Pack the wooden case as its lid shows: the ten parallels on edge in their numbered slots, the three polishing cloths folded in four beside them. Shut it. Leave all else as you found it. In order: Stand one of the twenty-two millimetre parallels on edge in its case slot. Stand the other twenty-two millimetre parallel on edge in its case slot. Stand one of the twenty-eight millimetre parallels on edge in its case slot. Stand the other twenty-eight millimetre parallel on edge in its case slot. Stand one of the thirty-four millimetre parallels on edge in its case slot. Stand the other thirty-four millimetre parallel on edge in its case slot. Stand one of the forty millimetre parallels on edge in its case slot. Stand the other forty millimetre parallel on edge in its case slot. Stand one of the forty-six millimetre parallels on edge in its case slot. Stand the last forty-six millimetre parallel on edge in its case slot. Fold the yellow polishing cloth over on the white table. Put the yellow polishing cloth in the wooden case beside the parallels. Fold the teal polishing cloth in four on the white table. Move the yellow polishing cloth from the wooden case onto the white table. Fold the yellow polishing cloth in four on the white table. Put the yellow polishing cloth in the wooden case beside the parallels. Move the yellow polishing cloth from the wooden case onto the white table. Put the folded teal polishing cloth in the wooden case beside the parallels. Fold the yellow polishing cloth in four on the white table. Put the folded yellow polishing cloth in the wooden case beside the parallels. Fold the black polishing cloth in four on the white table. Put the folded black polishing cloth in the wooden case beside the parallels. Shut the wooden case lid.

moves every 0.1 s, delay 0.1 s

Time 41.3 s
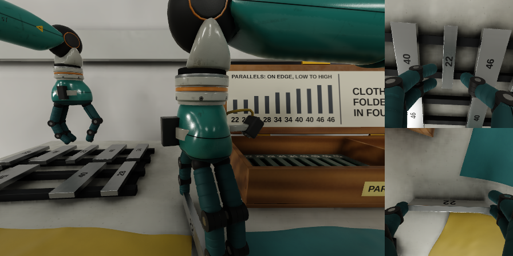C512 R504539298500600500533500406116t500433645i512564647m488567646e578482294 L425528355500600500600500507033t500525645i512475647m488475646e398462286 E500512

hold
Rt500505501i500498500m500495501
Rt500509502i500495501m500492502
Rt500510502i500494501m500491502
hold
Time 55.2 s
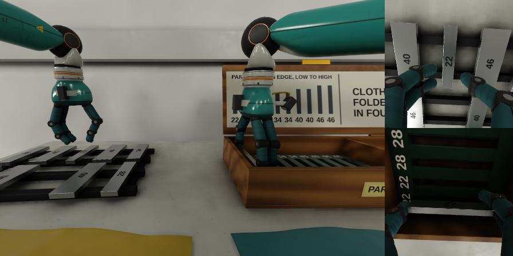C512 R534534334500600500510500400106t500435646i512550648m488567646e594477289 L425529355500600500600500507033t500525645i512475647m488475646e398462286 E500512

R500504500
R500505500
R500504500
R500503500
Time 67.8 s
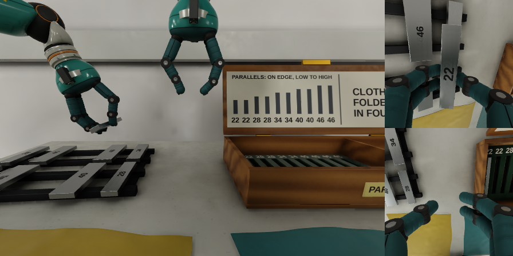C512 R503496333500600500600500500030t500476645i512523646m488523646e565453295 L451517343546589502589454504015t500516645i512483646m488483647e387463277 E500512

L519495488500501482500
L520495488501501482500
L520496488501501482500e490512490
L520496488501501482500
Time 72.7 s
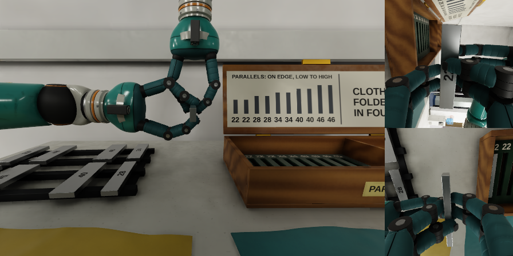C512 R503505331500600500600500500004t500488645i512509647m488509647e568458296 L501507322600505500505400500015t500516645i512483646m488483647e388501272 E500512

Rt500532480i500474486
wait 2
Lt500485494i500514495m500514495
Lt500501500i500501500m500501500
Lt500501500i500499500m500499500
Lt500502500i500497500m500497500
Lt500503500i500497500m500497500
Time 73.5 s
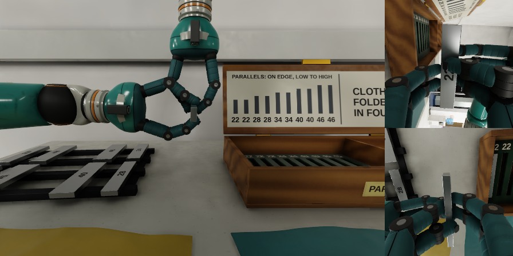C512 R503505331500600500600500500003t500489645i512509647m488509647e568458296 L501507322600505500505400500019t500518645i512482647m488482647e388501272 E500512

Lt500503500i500497500m500497500
Li500497500m500497500
Li500498500
Lt500502500
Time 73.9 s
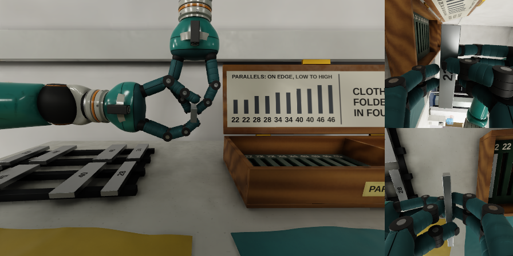C512 R503505331500600500600500500003t500489645i512509647m488509647e568458296 L501507322600505500505400500026t500521645i512478647m488478647e388501272 E500512

Lt500502500
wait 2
L498500500
R501499500 L496500500t500501501
R502499500 L490500500
R503499499 L483500500t500501500
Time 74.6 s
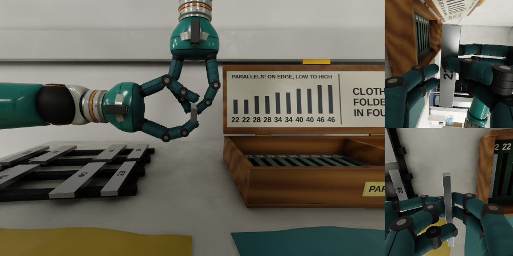C512 R503505331500600500600500500003t500489645i512509647m488509647e568458296 L500507322600505500505400500029t500523645i512478647m488477647e388501271 E500512

R505500499 L478500499
R506500500 L476500499500500502500i500499500
R508499500 L480501500500500506500
R510499500 L485500501500500510500t500501500m500499500
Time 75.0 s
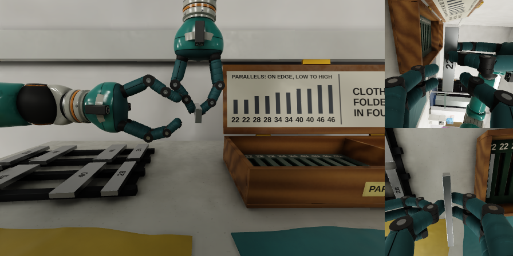C512 R505506331500600500600500500003t500489645i512509647m488509647e570458296 L491507322600506500506400500030t500524645i512477647m488477647e383499267 E500512

R512501501t500531481m500475485 L489501500499500514500i500499500
R512502501 L492502499499500516500t500501500i500499500
R515504502 L493501500499499517500
R517506503 L494502500499499517500t500501500i500499500m500499499
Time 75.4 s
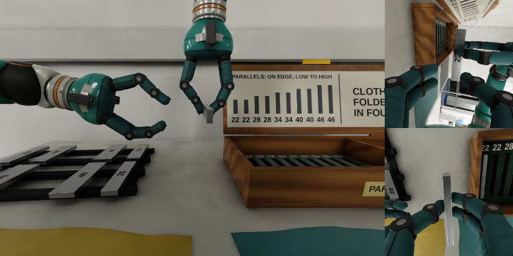C512 R510506331500600500600500500003t500489645i512509647m488509646e574459295 L486508322597525500525403501032t500525645i512476647m488476647e379487268 E500512

R519507504e515500497 L494502500500499517500
R520508504 L494502500500499517500t500501500i500499500m500498500
R520508504 L494501500499499517500i500499500e505469506
R520508504 L494501500499500517500t500501500i500498500e507470507
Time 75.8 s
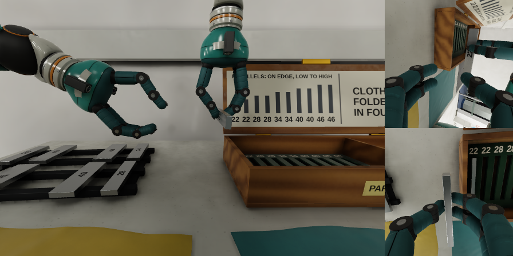C512 R518509333500600500600500500003t500489645i512509647m488509646e581459294 L483510323587549502549413502033t500526645i512476647m488476646e379474270 E500512

R520507504 L494502500499500517500i500499500m500499500
R521510504 L494504500499499517500t500501500i500499500m500499500
R520507505 L495501500499499517500
R520508504 L495502500499499518500t500501500i500499500m500499500
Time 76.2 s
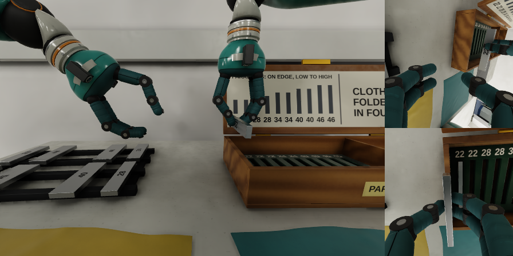C512 R527513334500600500600500500003t500489645i512509647m488509646e588462292 L479512323572569502569428503036t500527645i512474647m488474647e382463273 E500512

R520508504 L495503500499499517500t500501500
R519509504 L495503500499499517500t500501500i500499500m500499500
R516509503 L495503500499500517500t500501500
R513510502 L495503500500500517500t500501500i500499500m500499500
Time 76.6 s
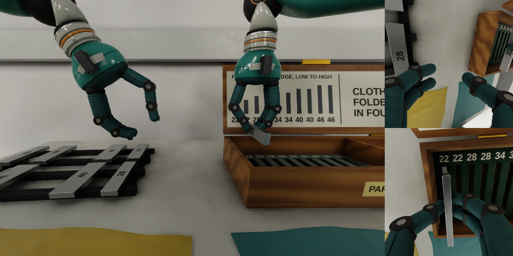C512 R536517336500600500600500500003t500489645i512509647m488509646e594464289 L476513323552586502585448505037t500528645i512473647m488473647e388456277 E500512

R509511502 L494504499500499517500t500501500m500499500
R506512501 L494505499499499517500
R503512501 L493509500499499516500
R501512500 L492514500499500514500
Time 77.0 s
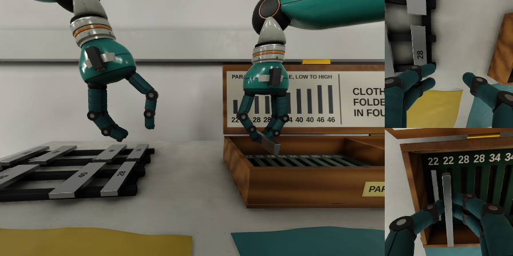C512 R540522337500600499600500500003t500489645i512509647m488509646e596467288 L473515323528596502596472506039t500529645i512473647m488473647e395451281 E500512

R500511500 L490519500499500513500
R500510500 L489522500499500512500e512501508
R500508500 L490521500499500510500e511501507
R500505500 L492517500500500508500
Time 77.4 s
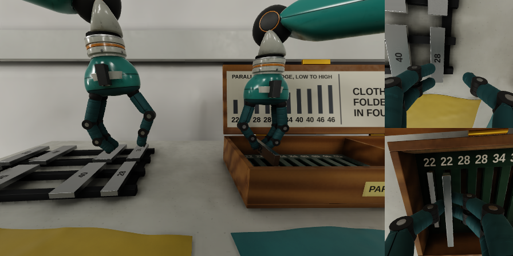C512 R541528337500600500600500500003t500489645i512509647m488509646e597469288 L468523323508600500599492506039t500529645i512473647m488472647e401450285 E500512

R500502500 L494510500500500505500
L497505499500500502500
L499502500
hold
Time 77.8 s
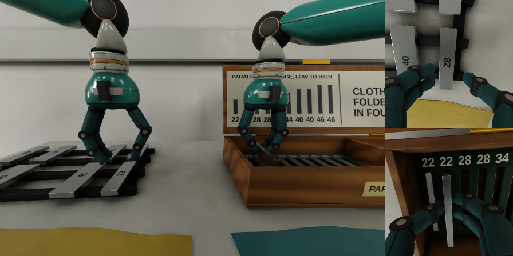C512 R541529337500600500600500500003t500489645i512509647m488509646e597470288 L465528323500600500600500506039t500529645i512473647m488472647e403451287 E500512

hold
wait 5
Rt500530482m500474485 L500501500
R501501500 L499502500
R501505500 L499505499
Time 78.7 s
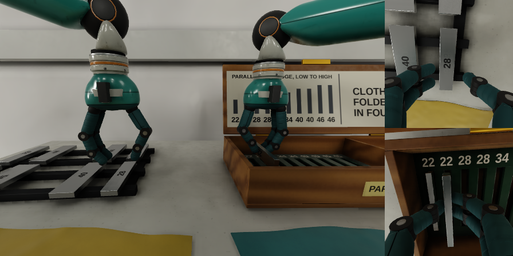C512 R541529337500600500600500500003t500489645i512509647m488509646e597470288 L466529323500600500600500506039t500529645i512473647m488472647e403451287 E500512

R500508500 L499508499
R500508500 L498511499
R500507501 L498513499
R500506500 L499513499
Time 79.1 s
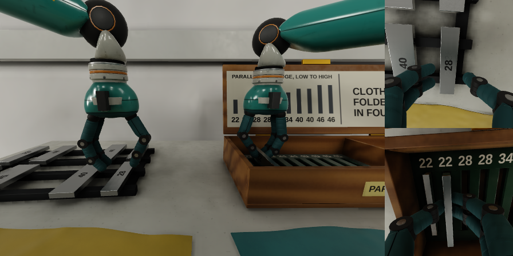C512 R541533337500600500600500500003t500488645i512509647m488509646e597472288 L465533323500600500600500506039t500529645i512473647m488472647e403453287 E500512

R500505500 L500512500
R500505500 L500510500
R500505500 L499509500
R500504500 L500508500
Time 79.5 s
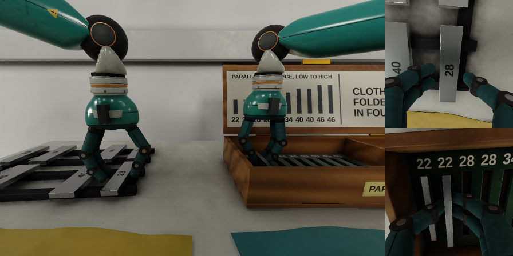C512 R541535337500600499600500500003t500488645i512509647m488509646e597473288 L465538322500600500600500506039t500529645i512473647m488472647e403455288 E500512

R500503500 L500507500
R500502500 L500504500
hold
L500501500
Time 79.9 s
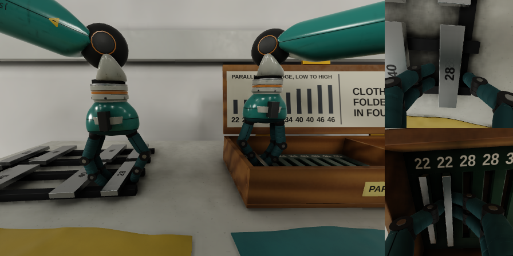C512 R541537337500600500600500500003t500488645i512509647m488509646e597474288 L465540322500600500600500506039t500529645i512473647m488472647e403457288 E500512

Lm500499500
hold
hold
Rt500516493i500486494m500486493 Lt500492500i500509500m500509500
Rt500501500i500499500m500499500 Lt500488500i500513500m500512500
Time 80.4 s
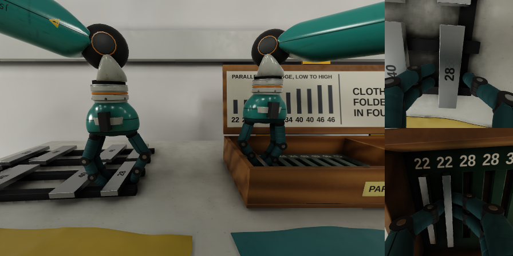C512 R541537337500600499600500500003t500488645i512509647m488509646e597474288 L465540322500600500600500506039t500529646i512473647m488472647e403457288 E500512

Rt500499500i500501500m500501500 Lt500488500i500513500m500513500
Rt500498500i500503500m500503500 Lt500491500m500512499
Rt500497499i500504499m500503499 Lt500488495i500510496m500508496
Rt500497499m500504499 Lt500476488i500519491m500517492
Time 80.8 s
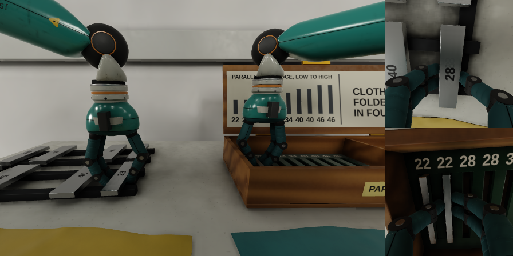C512 R541537337500600500600500500009t500485646i512512647m488511647e597474288 L465540323500600500600500506024t500522647i512481648m488481648e403457288 E500512

Ri500503500m500503500 Lt500471484i500523489m500521490
Rt500499500i500503500m500503500 Lt500477489i500518492m500517493
hold
Li500519492
hold
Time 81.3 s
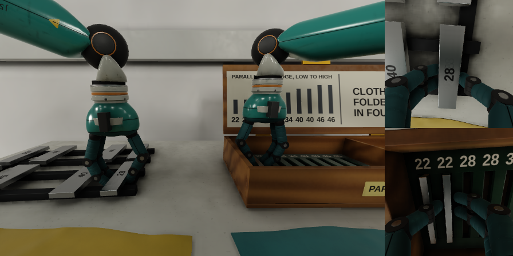C512 R541537337500600499600500500016t500483645i512516647m488515646e597474288 L465540322500600500600500506022t500520645i512481647m488481647e403457288 E500512

hold
hold
hold
R500501500
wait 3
L500498500
R500499499 L500497500
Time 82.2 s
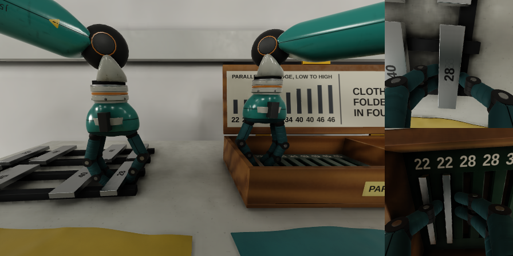C512 R541537337500600499600500500016t500483645i512516647m488516646e597474288 L465540322500600500600500506022t500520645i512481647m488481647e403457288 E500512

R500497499 L500492500
R500494500 L500488499
R500490500e501491500 L502484500500500499500
R500486499t500499500i500501500m500502500 L503480500500500497500t500475488i500521491m500520492
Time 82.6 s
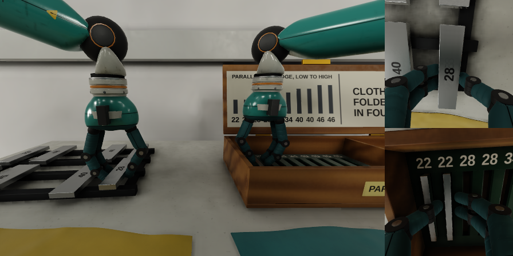C512 R541535337500600499600500500016t500483645i512516647m488516646e597473288 L465537322500600500600500506022t500520645i512481647m488481647e403456288 E500512

R499481498 L506478500501500493500t500472485i500524489m500522490e492490493
R498477497t500497500i500503500m500503500 L510477500501501489500t500470483i500526488m500525489
R496474496 L513477500501501485500
R495472495t500496500i500504500m500504500 L514478500501501483500t500470484
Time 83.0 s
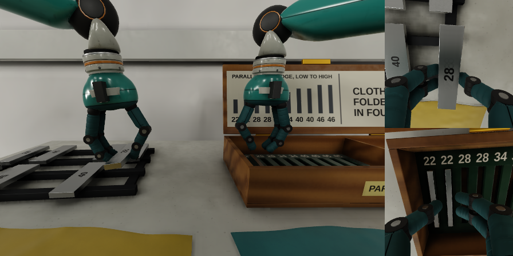C512 R541526336500600500600500500019t500481645i512518647m488518646e597468288 L469527322513599501599487506021t500519645i512481647m488481646e400452285 E500512

R492470496 L514478500501501483500
R489471495 L513480500501501482500
R484476495 L510485500501501482500
R479478496 L507490500501501482500
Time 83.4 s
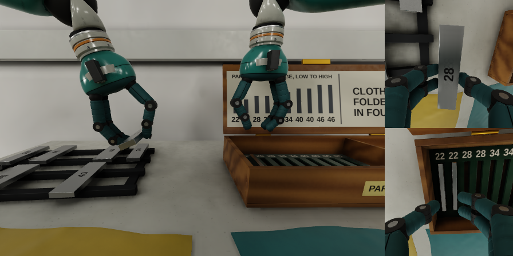C512 R536514334500600500600500500026t500478645i512521647m488521646e595463288 L475518322539592502592461504021t500519645i512481647m488481647e393454280 E500512

R476481496 L505493501501501482500
R473482496 L504494501501501482500
R472483496 L504495500500500483500
R472483497 L505495500500500483500e488514490
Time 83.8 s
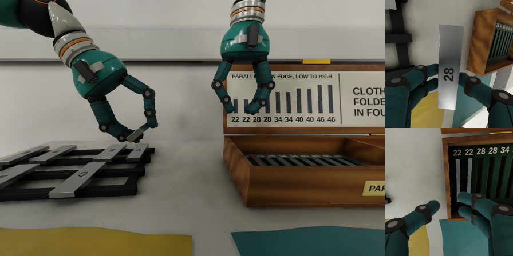C512 R525505333500600500600500500026t500478645i512521647m488521646e588459291 L478515322562578502578438503021t500519644i512481647m488481647e385460275 E500512

R474485497 L505496500501501482500e490516491
R475487497 L504496500501501482500
R476492498 L504496500501501483500
R477496498 L505496500501501483500
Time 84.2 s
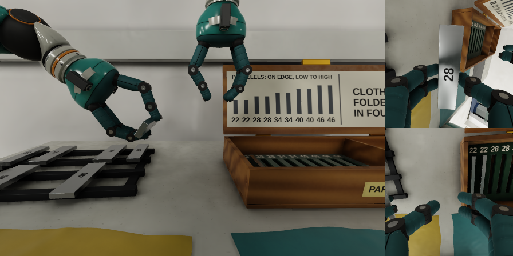C512 R514499332500600500600500500026t500478645i512521647m488521646e577455294 L481513322580559501559420502021t500519644i512481647m488481647e381467271 E500512

R480498499 L506496500501501482500
R483500500 L506496500500501482500
R487501500 L505496500500500482500
R491501500 L506497499501500482500
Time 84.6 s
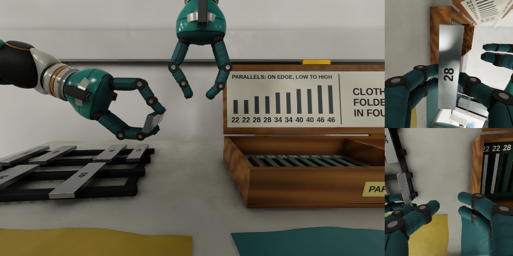C512 R505498331500600500600500500026t500478645i512521647m488521646e569455295 L484510323593536500536407501021t500519644i512481647m488481647e379479269 E500512

R495500500 L506497500501501483500
R498500500 L507497500501501484500
L511497500500500486500
L515498500500500489500
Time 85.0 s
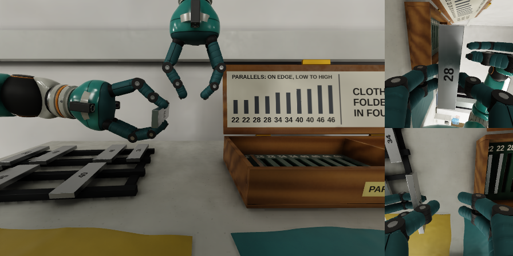C512 R503499332500600500600500500026t500478645i512521647m488521646e567455296 L487509323599511500511401500021t500519644i512481647m488481647e380494266 E500512

L520498500t500471485i500527487e511512507
Re500496499 L524499500500500498500e512505511
R500500500 L524499499e512503511
L520500499e510502509
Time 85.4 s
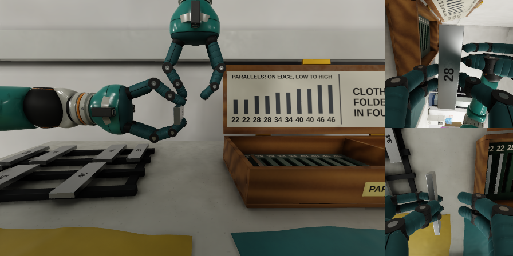C512 R503498332500600500600500500026t500478645i512521647m488521646e567454296 L496507323600503500503400500021t500519644i512481647m488481647e385501269 E500512

L513500500e507501506
L506500500e503500503
Le501500501
hold
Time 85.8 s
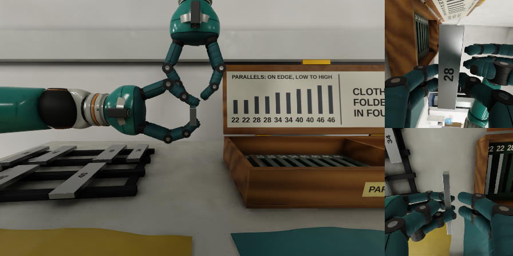C512 R503499332500600500600500500026t500478645i512521647m488521646e567454295 L501508322600503500503400500021t500519644i512481647m488481647e388501272 E500512

hold
hold
R500502499 L500499500
R500504499
R500508499m500499500
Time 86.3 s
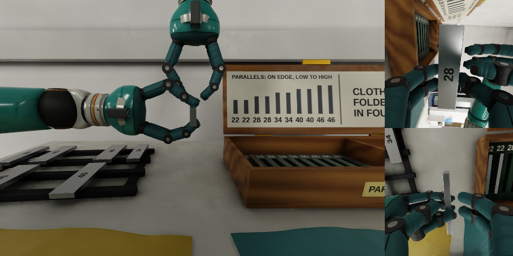C512 R503499331500600500600500500026t500478645i512521647m488521646e567454295 L501508322600503500503400500021t500519644i512481647m488481647e388501272 E500512

R499511499t500502500i500498500m500498500
R499513499t500505498i500496499m500496499
R500512499t500502500i500498500m500498500
R500507500t500507498i500494499m500495499
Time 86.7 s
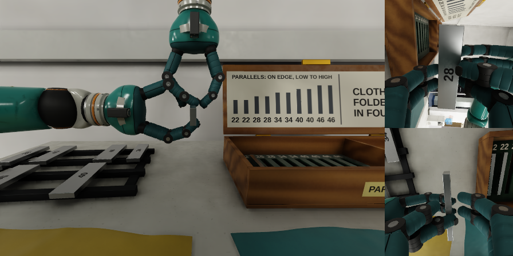C512 R503503331500600500600500500023t500480645i512519646m488520646e567456296 L501508322600503500503400500021t500519644i512481647m488481647e388501272 E500512

R500503500t500498501i500501501m500501501
R500502500t500498501m500501501
hold
Ri500501500
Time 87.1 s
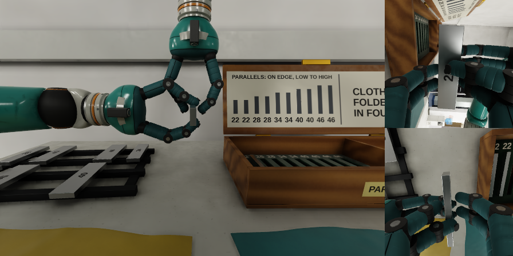C512 R503506331500600500600500500020t500481645i512518647m488518646e568457296 L501508322600503500503400500021t500519644i512481647m488481647e388501272 E500512

hold
Rt500504500i500495500m500495500
Rt500505500i500494500
Rt500505500m500494500
Rt500505500i500494500m500494500
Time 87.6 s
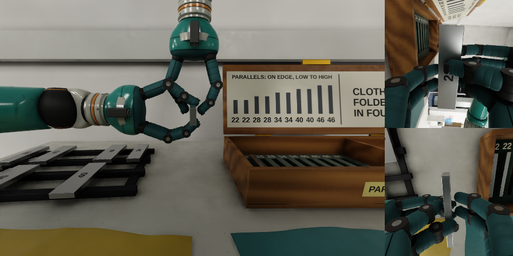C512 R503506331500600500600500500014t500484645i512515647m488515647e568457296 L501508322600503500503400500021t500519644i512481647m488481647e388501272 E500512

Rt500505500i500494500m500494500
Rt500505500i500494500m500494500
Rt500499500i500499500m500497500
Rt500513494i500490495m500490495
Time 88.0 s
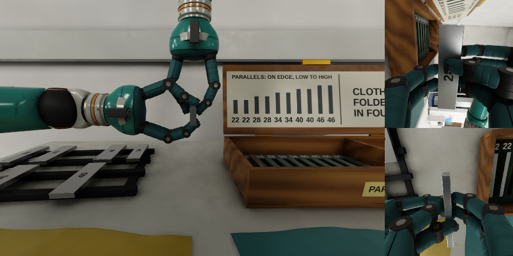C512 R503506331500600500600500500007t500486646i512510648m488511648e568457296 L501508322600504500504400500021t500519644i512481647m488481647e388501272 E500512

Rt500524486i500481490m500482490
Rt500533479i500475486m500475486
hold
Rt500531481
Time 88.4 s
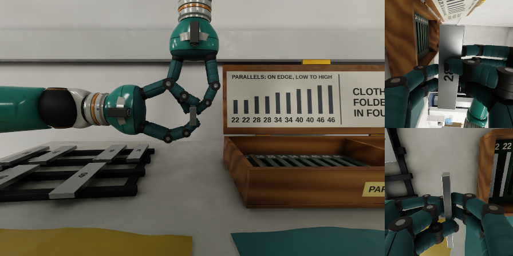C512 R503506331500600500600500500004t500488645i512509646m488509646e568457296 L501508322600503500503400500021t500519645i512481647m488481646e388501272 E500512

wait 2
Lt500485494i500515495m500513495
Lt500499500i500501500m500501500
Lt500501500i500499500m500499500
Lt500502500i500497500m500498500
Lt500503500i500497500m500497500
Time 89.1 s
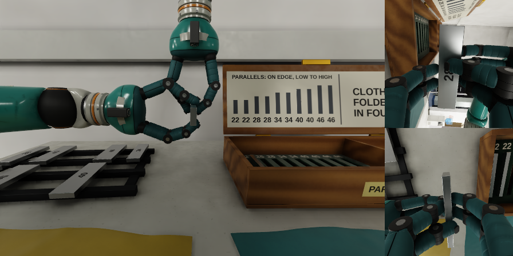C512 R503506331500600500600500500003t500488645i512509646m488509646e568457296 L501508322600504500504400500026t500521645i512479647m488478647e388501272 E500512

Lt500505500i500494500m500495500
Lt500505500i500495499m500495499
L500501500i500497499m500497499
Lm500499500
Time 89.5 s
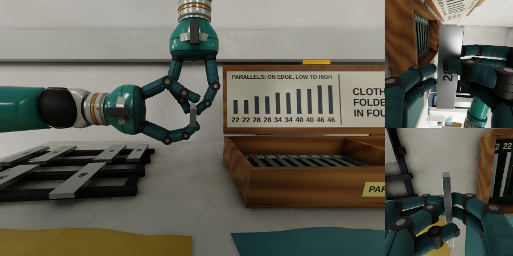C512 R503506331500600500600500500003t500488645i512509646m488509646e568458296 L501507322600503500503400500035t500526645i512474647m488474646e388501272 E500512

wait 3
L499500499
L496500499
R501499500 L490500500
R503499500 L484500500
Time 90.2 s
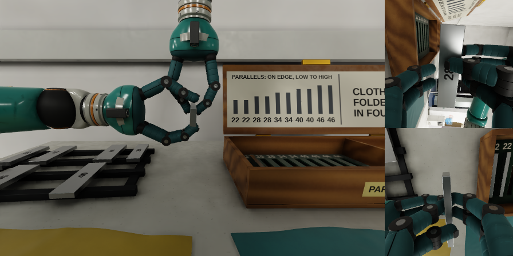C512 R503506331500600500600500500003t500488645i512509646m488509646e568458296 L500508322600503500503400500037t500527645i512473646m488473647e388501271 E500512

R504499499 L479500500
R505499499 L474499501500500501500
R507499500 L471500503500500505500
R508499500 L470500505500500509500
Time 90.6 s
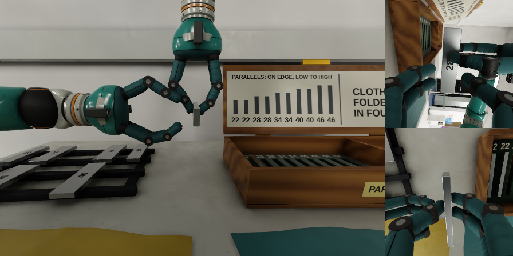C512 R505506331500600500600500500003t500488645i512509646m488509646e569458296 L491508323600504500504400500037t500527645i512473646m488473647e383500267 E500512

R510500500 L469501507500500512500
R511501501 L468501508500500514500t500501501e488467498
R513502502 L467501509499500516500
R515502502 L467501510499499516500t500501500
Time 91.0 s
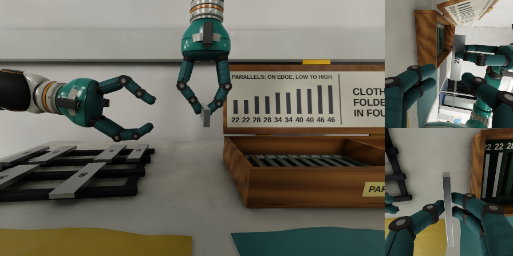C512 R509506331500600500600500500003t500488645i512509646m488509646e573458295 L478509326598521500521402500037t500527645i512473646m488473647e378489265 E500512

R516503502 L468501509499499516500
R517505503 L468502509499500516500m500499500
R519505503 L468502510499500516500
R520505503 L468502510499499516500
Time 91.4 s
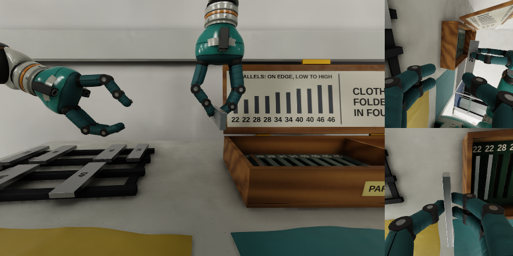C512 R516508332500600500600500500003t500488645i512509646m488509646e579459294 L463510330590544501544410502038t500528645i512473646m488473647e375477265 E500512

R520506503 L468502509500499517500
R520506503e515500495 L468501509500500517500i500499500
R520506503 L469502509499500516500
R520505504 L469502509499499516500
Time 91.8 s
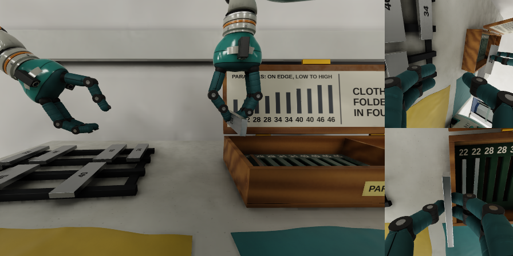C512 R525511333500600500600500500003t500488645i512509646m488509646e586461292 L448511335576565501565424502038t500528645i512473646m488473647e375470265 E500512

R520506504 L469502509499499516500
R519505503 L469502509499499516500
R519506503 L470503509500500516500
R519505503 L469503509500500516500t500501500
